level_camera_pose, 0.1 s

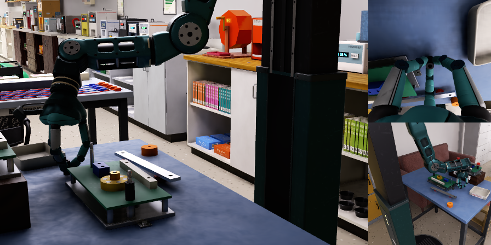R -264 331 1096, 1 100 -1, 22 0 98, 11, tips 0 -13 152, 13 7 152, -12 7 152. Base. Camera 1202, 0 21 98, 100 1 0
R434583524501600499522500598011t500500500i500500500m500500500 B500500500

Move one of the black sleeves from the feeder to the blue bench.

R434584524500600500522500598000t500501499i499499499m501499500
